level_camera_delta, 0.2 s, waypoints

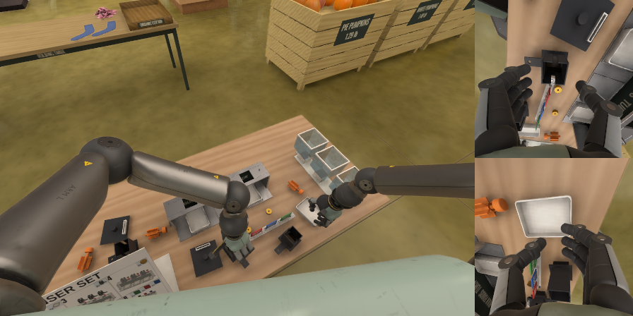R 325 787 300, -9 99 11, 59 14 -80, 24, tips 0 -22 145, 23 20 146, 0 20 146, -23 20 146. L -12 736 175, -1 100 1, -65 -1 76, 73, tips 0 46 145, 23 -45 147, 0 -45 147, -23 -45 147. Base. Camera 864, 0 80 60, 100 0 0

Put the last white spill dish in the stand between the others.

R537518491500498500501t500499500i500500500m500500500r500500500 L499500500500501500501t500501500i500500500m500500500r500500500 B500500500
